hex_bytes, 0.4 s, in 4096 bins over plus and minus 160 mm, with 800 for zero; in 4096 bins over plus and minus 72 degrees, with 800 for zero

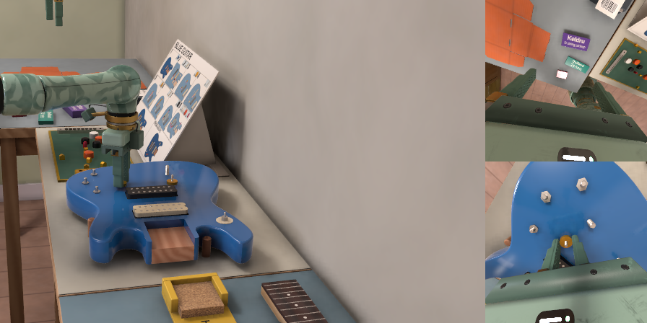R -229 555 1377, 0 100 0, 19 0 98, 23. L -565 335 2123, 0 100 0, 47 0 -88, 110. Base. Camera 627, 2 34 94, 100 -7 0

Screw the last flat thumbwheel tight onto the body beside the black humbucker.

7F87FA80D8018007A8A69800800800800800800000800800800
